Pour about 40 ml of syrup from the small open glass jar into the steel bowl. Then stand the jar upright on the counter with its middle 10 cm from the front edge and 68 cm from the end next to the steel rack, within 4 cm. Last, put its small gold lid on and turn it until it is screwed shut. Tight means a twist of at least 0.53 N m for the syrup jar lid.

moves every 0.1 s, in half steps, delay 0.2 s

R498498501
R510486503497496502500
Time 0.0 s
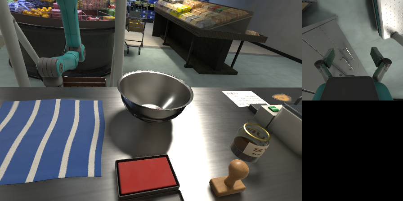C533 R414640406506600493516506599096

R525468503492490503500
R542450505488482504500
R555434508485476507500
R562422507482472509500
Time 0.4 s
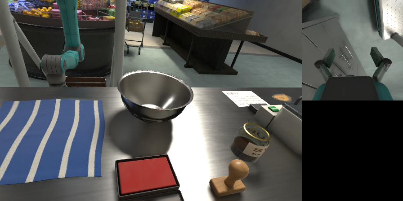C533 R418636406504599489511510599096

R566418506479470509500
R566420506479468506500
R567420504478468505500
R567422501478470505500
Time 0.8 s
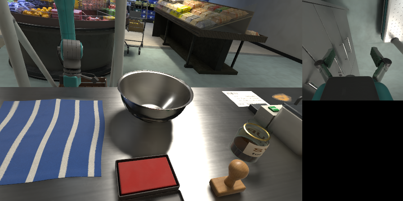C533 R432620408501597476488524596096

R567422501478470505500
R570422498478470505500
R572422494478470505500
R573424493478470505500
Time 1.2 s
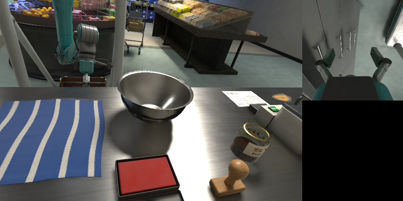C533 R446603408504592460466539586096

R577424491478470507500
R578426489478470507500
R581426487479472506500
R582428484481474508500
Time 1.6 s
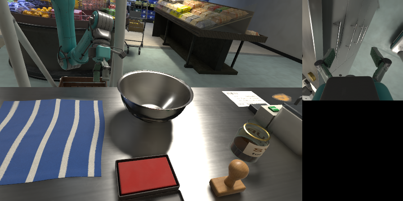C533 R463586406510584447446549568096

R580430482482474509500
R581430480483476511500
R581430477483476511500
R581432474484476512500
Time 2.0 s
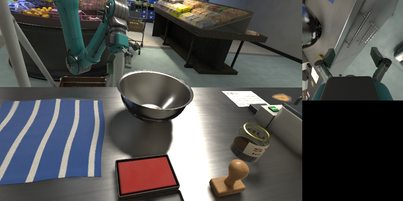C533 R481571402516577438430553548096

R582434471487476513500
R581436467488478514500
R578438464490478516500
R579440458490478516500
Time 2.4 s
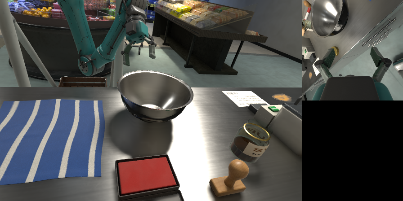C533 R499557395519572434418549530096

R578442454491476517500
R577448449492476519500
R578452444492476519500
R576460438495476519500
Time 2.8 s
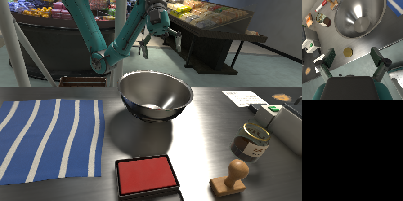C533 R517545385521571432408538512096

R574470432496476518500
R573482427496474518500
R570492424499474518500
R566504420501474517500
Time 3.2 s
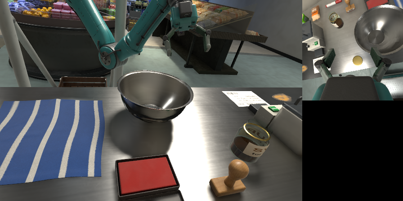C533 R534537371522572434403524494096

R564516419501474517500
R558528419501474514500
R556536420501476512500
R549540423500478510500
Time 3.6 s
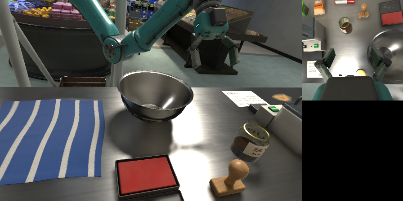C533 R549539353523576439404509475096

R544542430499478508500
R531536442497482505500
R522526460497488502500
R513514477498494501500
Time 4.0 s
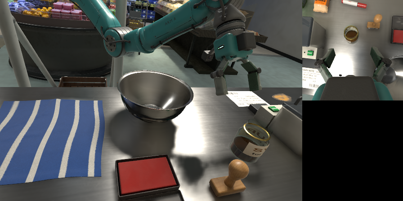C533 R560548337526578443408501460096

R503506490
hold
hold
hold
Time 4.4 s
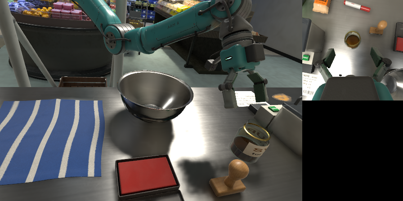C533 R562551332527578443410500457096

hold
hold
R495496504
R495494504
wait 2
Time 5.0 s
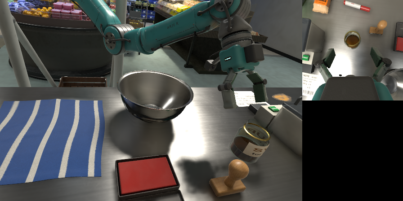C533 R562551333527578443410500457096

R497500500
R501514492499498498500
R507530479
R512546470496500498500
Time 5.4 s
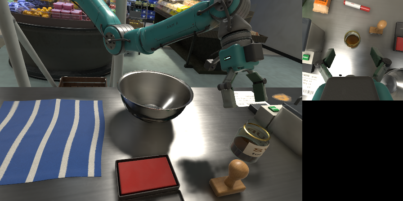C533 R562551333527578443410500457096

R514554466495500497492
R512554467
R511544471496500498490
R508532478496500498500
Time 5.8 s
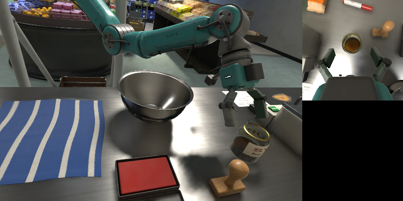C533 R565561326528576442410500456096

R506522485
R502508493
R499500498499500498500
hold
